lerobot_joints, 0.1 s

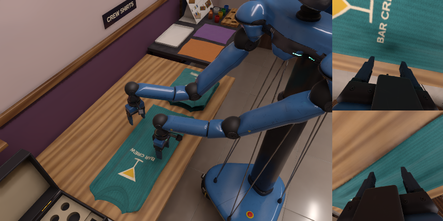R joints 21 33 73 0 -105 56, 585 -413 107, 0 0 -100, -98 -22 0, 70. L joints -40 45 45 0 -90 -12, 540 -167 76, 0 0 -100, -78 -62 0, 70. Torso joints 704. Base. Camera 831 563 1144, -29 -65 -70, -90 43 -3
{"right_j1.pos": 21.3, "right_j2.pos": 32.6, "right_j3.pos": 72.7, "right_j4.pos": -0.1, "right_j5.pos": -105.4, "right_j6.pos": 55.8, "right_grip.pos": 75, "left_j1.pos": -39.8, "left_j2.pos": 44.7, "left_j3.pos": 45.4, "left_j4.pos": 0.0, "left_j5.pos": -90.3, "left_j6.pos": -11.7, "left_grip.pos": 75, "t1.pos": 703.9, "forward.pos": 0.0, "left.pos": 0.0, "turn_left.pos": 0.0}

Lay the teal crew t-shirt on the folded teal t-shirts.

{"right_j1.pos": 19.7, "right_j2.pos": 34.2, "right_j3.pos": 69.5, "right_j4.pos": -0.1, "right_j5.pos": -103.8, "right_j6.pos": 52.7, "right_grip.pos": 75, "left_j1.pos": -40.1, "left_j2.pos": 44.3, "left_j3.pos": 46.6, "left_j4.pos": 0.0, "left_j5.pos": -91.1, "left_j6.pos": -11.4, "left_grip.pos": 75, "t1.pos": 704.0, "forward.pos": -0.1, "left.pos": -0.1, "turn_left.pos": 0.0}
